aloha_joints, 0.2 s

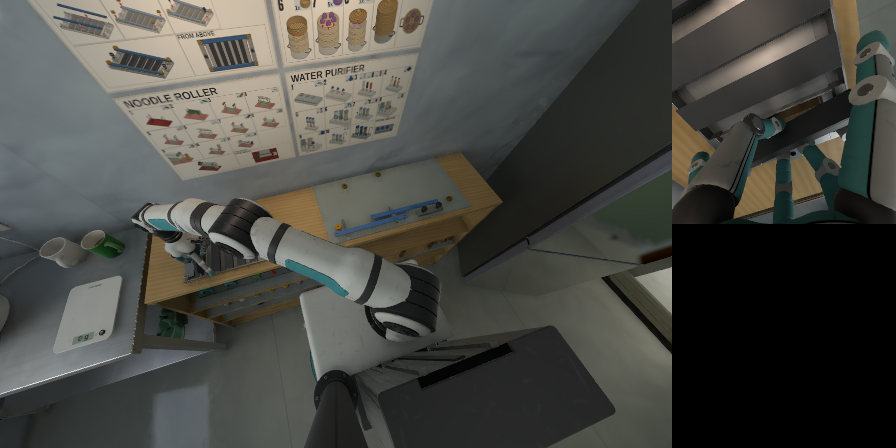R joints -53 72 47 3 64 -51, 481 574 828, -6 -1 -100, -21 98 0, 6, tips 0 -11 147, 106 -34 135, 6 9 147, -7 8 146, -106 -34 135. Torso joints 701. Base. Camera 6 170 1631, 49 -15 -86, -30 -96 0
[-0.922, 1.253, 0.819, 0.048, 1.116, -0.881, 0.04, 0.000, -0.011, 0.147, 0.106, -0.034, 0.135, 0.006, 0.009, 0.147, -0.007, 0.008, 0.146, -0.106, -0.034, 0.135, 0.701, 0.000, 0.000, 0.000]

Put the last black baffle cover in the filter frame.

[-0.921, 1.250, 0.827, 0.047, 1.111, -0.882, 0.00, 0.000, -0.003, 0.142, 0.100, -0.032, 0.140, 0.001, 0.001, 0.142, -0.002, 0.003, 0.142, -0.100, -0.032, 0.140, 0.701, 0.000, 0.000, 0.000]
